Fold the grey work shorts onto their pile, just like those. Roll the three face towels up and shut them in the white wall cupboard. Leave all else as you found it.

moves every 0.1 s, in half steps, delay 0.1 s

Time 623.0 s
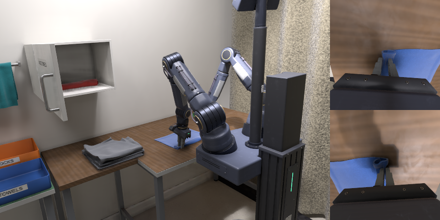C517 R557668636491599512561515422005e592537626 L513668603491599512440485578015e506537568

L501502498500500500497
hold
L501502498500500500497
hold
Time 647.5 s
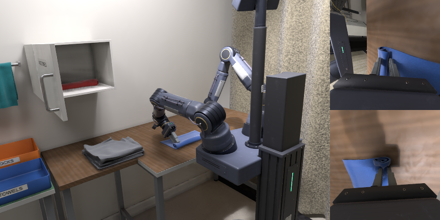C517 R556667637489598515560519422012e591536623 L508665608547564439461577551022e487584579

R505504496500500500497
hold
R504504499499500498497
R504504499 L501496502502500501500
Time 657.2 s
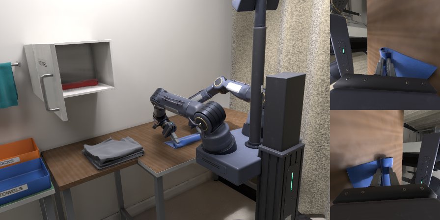C517 R554664641546564439538423449022e585583644 L509664608545564438462577551009e488584579

R485484523521500515500
R487480514524500518500
R495476505526500520500
R500472500528500519500
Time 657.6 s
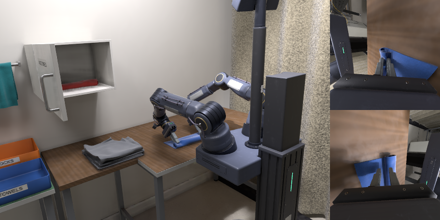C517 R551661644539576448546436439022e589572644 L509664608545564438462577551008e488584579

R503472497529500521500
R505476495529500521500
R506484492529500521513
R506492490529500521500
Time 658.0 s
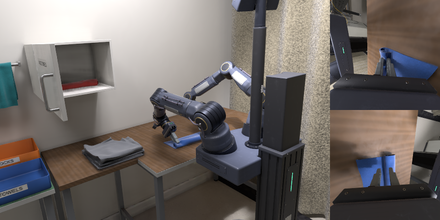C517 R552656644526590466554457428022e598555642 L509664608545564438462577551008e488584579

R508498490529500521500e535450484
R509502487528500519500
R512502484529500521500
R514500482529500521500
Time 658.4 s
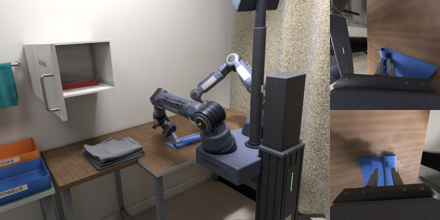C517 R553656642512598485559481421035e605544637 L509664608545564438462577551008e488584579

R515500479529500521500
R515500477529500521500
R511500480521500515500
R507498488510500508500
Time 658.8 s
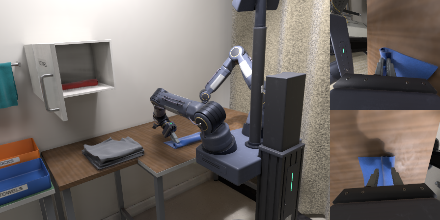C517 R556656638497600505560506420035e606534629 L509664608545564438461577551008e488584579

hold
hold
hold
R508508490503502503500
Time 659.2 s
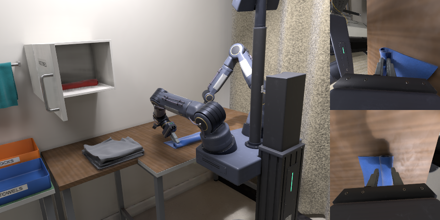C517 R557656637495600508559509420035e605534629 L509665608545564438462577551008e488584579

R512516482505502505500
R511522480508502506500
R507524488507502504500
R502526493505502503500
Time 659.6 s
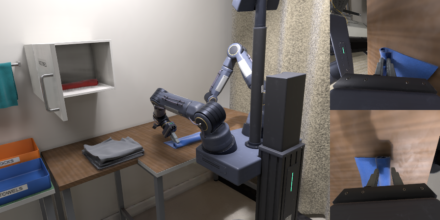C517 R559660634491599512558515420035e600533625 L509664608545564438461577551008e488584579

R501528498
R500530500
R501530502
R500520500
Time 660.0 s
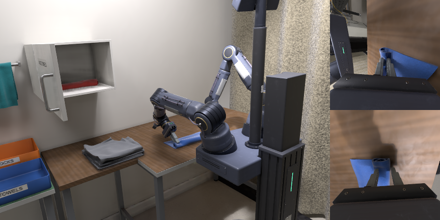C517 R558666634491599513557516420035e593535624 L509664608545564438461577551008e488584579

R503510497500500500497
hold
R503504497
R503504497500500500500
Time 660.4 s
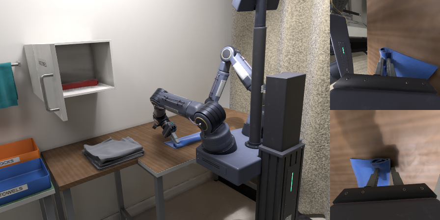C517 R558667635490599514557517420033e592536624 L509665608545564438462577551008e488584579

R503502497500500500497
R503502497502500499500
R505502496502500499497
hold
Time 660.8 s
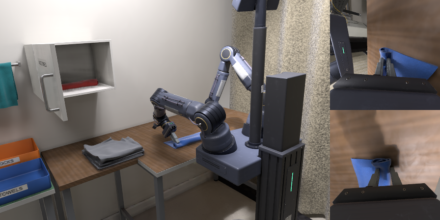C517 R558667635489598515557519420028e590535621 L509665608545564438462577551008e488584579

R503502497501500502497
hold
R503502497500500500497
hold
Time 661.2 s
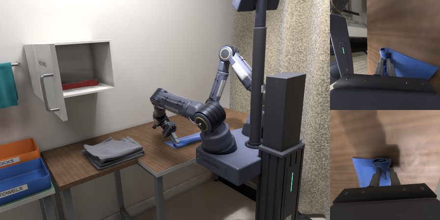C517 R558667635488598516557520420023e589535620 L509664608545564438462577551008e488584579

R503502497499500498497
hold
R503504497499500498497
hold
R503502497500500500497
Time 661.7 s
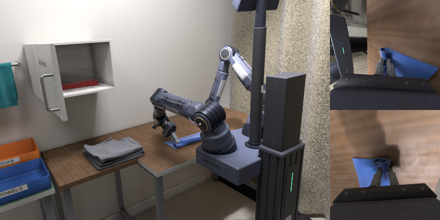C517 R558667634489598516557519420020e589535620 L509664608545564438461577551008e488584579

hold
R503504497500500500497
hold
R504504499499500498497
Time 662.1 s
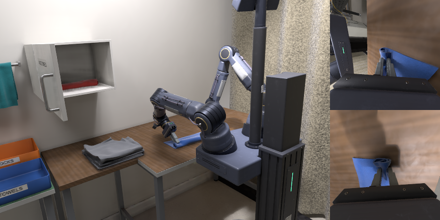C517 R558667634488598516557520420018e588534620 L509664608545564438461577551008e488584579

hold
R504504499500500500497
hold
R503504497499500498497
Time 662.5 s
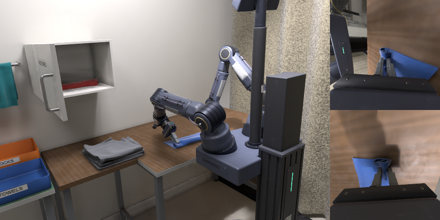C517 R558667634488598516557520420017e588534619 L509664608545564438461577551008e488584579

hold
R502504499500502500497
hold
R504504499
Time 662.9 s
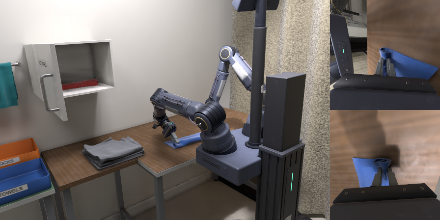C517 R558666634488598516557520420016e588534619 L509664608545564438461577551008e488584579

R504504499498500499497 L501500498502500499514
hold
R504504499500500500497
hold
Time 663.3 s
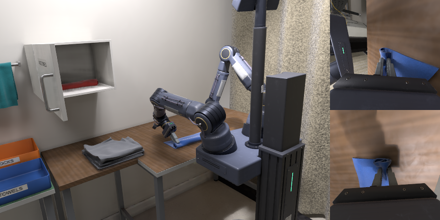C517 R558666634489598515557519420015e589534620 L509665608546564438462577551009e488584579

hold
R502504499499500498497
hold
L503496497
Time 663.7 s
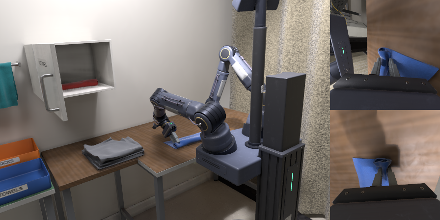C517 R558666634489598516557519420015e589534620 L509665608546564438462577551022e488584579

L505494495
L503494495
hold
hold
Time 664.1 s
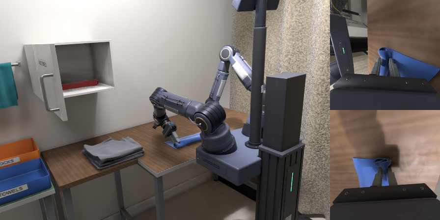C517 R558666634489598516557519420015e589534620 L509664607546564438462577551023e487583578

L501498502502500499500
L493492512510500506500
L483486523518500512500
L487480520523500517500
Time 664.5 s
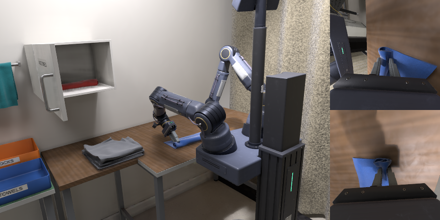C517 R558666634489598516557519420015e589534620 L507663610543569442459572556023e487580578

L494478510524500518500
L499474502526500520500
L501472498529500521500e489426459
L505474495529500521500
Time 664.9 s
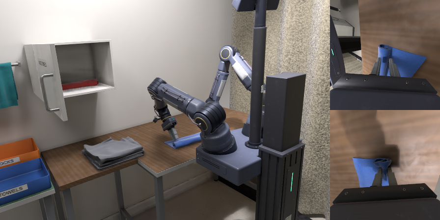C517 R558666634489598516557519420015e589534620 L506658611532584456450554568022e486565571

L506478492530500521513
R504506499500500500497 L506488492528500519500
L506496490528500519500
L509502487529500521500
